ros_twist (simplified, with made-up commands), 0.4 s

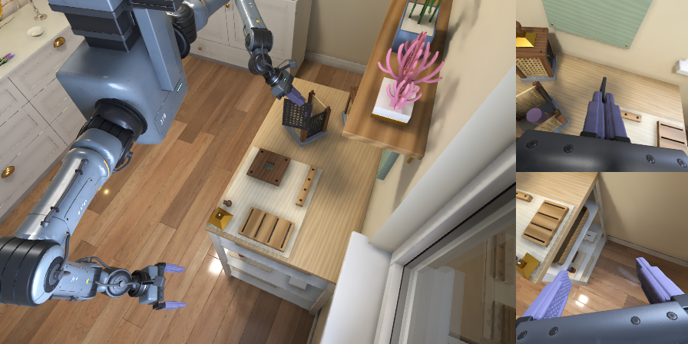R 212 -456 1062, 58 24 -77, 37 -93 -1, 94. L 458 266 1191, 77 -6 -64, -7 -100 1, 4. Base. Camera 507 -608 2045, -13 52 -84, 97 23 -2

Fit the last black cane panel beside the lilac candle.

right_twist: {linear: {x: 0.000, y: 0.000, z: 0.000}, angular: {x: 0.00, y: 0.00, z: 0.00}}
right_gripper: {position: 0.094}
left_twist: {linear: {x: 0.002, y: 0.209, z: -0.021}, angular: {x: 0.02, y: 0.00, z: 0.70}}
left_gripper: {position: 0.000}
cmd_vel: {linear: {x: 0.000, y: 0.000}, angular: {z: 0.000}}
